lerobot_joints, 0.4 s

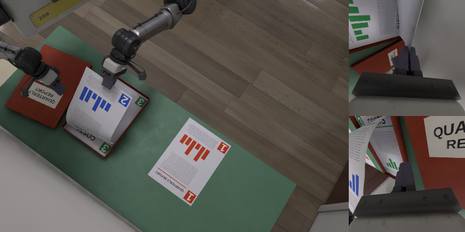R joints -51 20 -24 138 -20 -48 111, 153 -152 868, 59 17 -79, -76 -21 -61, 0. L joints 26 32 -65 137 35 -67 98, 301 -10 1001, 20 -68 -70, 21 -67 71, 2. Torso joints 454. Base. Camera 793 -183 2161, -20 23 -95, 63 77 6
{"right_j1.pos": -51.5, "right_j2.pos": 20.1, "right_j3.pos": -24.4, "right_j4.pos": 138.0, "right_j5.pos": -19.6, "right_j6.pos": -48.0, "right_j7.pos": 110.5, "right_grip.pos": 0, "left_j1.pos": 26.0, "left_j2.pos": 32.4, "left_j3.pos": -64.6, "left_j4.pos": 136.5, "left_j5.pos": 34.8, "left_j6.pos": -67.4, "left_j7.pos": 98.1, "left_grip.pos": 2, "t1.pos": 454.5, "forward.pos": 0.0, "left.pos": 0.0, "turn_left.pos": 0.0}

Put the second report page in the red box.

{"right_j1.pos": -51.5, "right_j2.pos": 20.1, "right_j3.pos": -24.3, "right_j4.pos": 138.1, "right_j5.pos": -19.7, "right_j6.pos": -48.2, "right_j7.pos": 110.5, "right_grip.pos": 0, "left_j1.pos": 17.0, "left_j2.pos": 43.9, "left_j3.pos": -67.1, "left_j4.pos": 130.2, "left_j5.pos": 32.1, "left_j6.pos": -47.1, "left_j7.pos": 89.8, "left_grip.pos": 0, "t1.pos": 453.9, "forward.pos": 0.2, "left.pos": 0.1, "turn_left.pos": 0.0}
